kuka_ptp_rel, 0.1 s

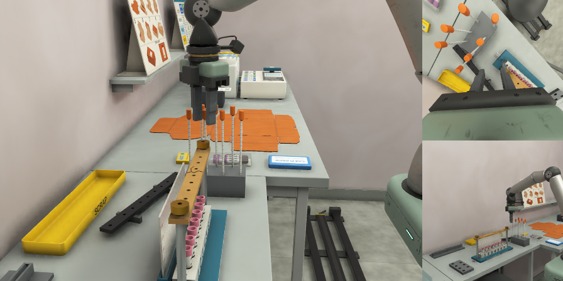R joints 4 22 4 95 -2 64 -45, 553 -7 212, 0 0 -100, -71 70 0, 35. Torso joints 533. Camera 451 895 442, 9 -95 -30, -100 -9 0

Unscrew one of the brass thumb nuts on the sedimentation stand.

PTP_REL {A1 -1.87, A2 0.09, A3 -1.93, A4 0.03, A5 0.82, A6 -0.10, A7 11.27}
